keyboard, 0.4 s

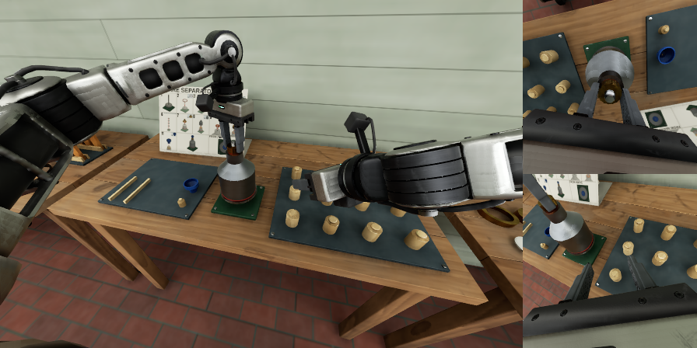R 108 253 289, -29 65 70, 92 0 38, 57. L -75 236 415, 0 100 0, -81 0 59, 36. Camera 444, 0 63 78, 100 0 0

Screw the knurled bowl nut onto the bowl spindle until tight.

L> z32
